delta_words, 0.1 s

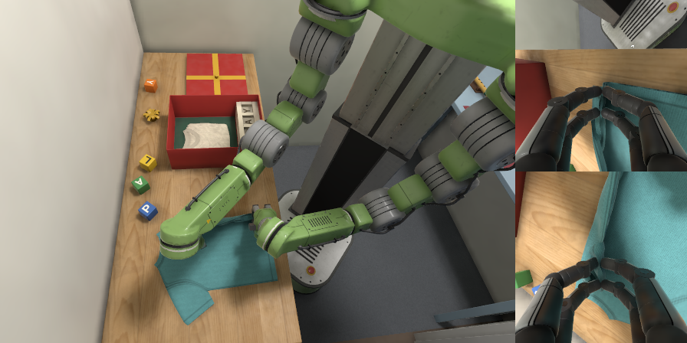R -116 841 300, -4 94 35, 55 31 -78, 0, tips 19 -9 144, 18 7 143, -18 6 143, -18 -7 144. L 91 861 374, -6 83 55, 10 56 -83, 0, tips 18 8 144, 18 -7 144, -18 -8 144, -18 8 144. Base. Camera 894, 8 84 54, 100 -10 0

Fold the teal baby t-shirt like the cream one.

R right 2 down 11 near 14 tipaway 2 ccw 4 tipright 1 open 1t500528481i500462472m500463472r500538471 L down 1 near 3 tipaway 4t500472481i500538471m500539471r500461471 B500500500
